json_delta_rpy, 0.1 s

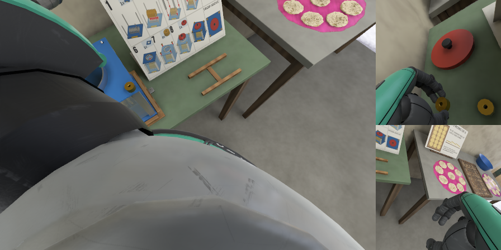R 363 -304 362, 0 1 -100, 89 46 1, 31, tips 15 24 124, 23 70 125, 7 70 125, -10 40 66, -22 39 59. L 545 606 48, 0 0 -100, -100 4 0, 19, tips 15 -31 124, 24 -65 125, 6 -64 125, -10 -41 58, -22 -41 53. Base. Head 31 69. Camera 89 29 505, 21 19 -96, 51 -86 -5

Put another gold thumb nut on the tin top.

{"left": {"position": {"x": 0.9, "y": 0.4, "z": 3.8}, "grip": 0.04}}
